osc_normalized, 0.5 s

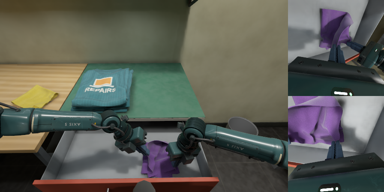R 376 -125 726, -5 16 -99, 25 -95 -17, 2. L 402 -7 766, -8 -57 -82, -7 -81 58, 2. Base. Head 0 40. Camera 114 0 1298, 77 0 -64, 0 -100 0

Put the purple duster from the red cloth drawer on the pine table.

[0.001, -0.009, 0.063, 0.010, -0.018, 0.038, 0.98, -0.006, 0.012, 0.050, 0.016, -0.028, -0.042, 1.00, 0.000, 0.000, 0.000, 0.000, 0.000]
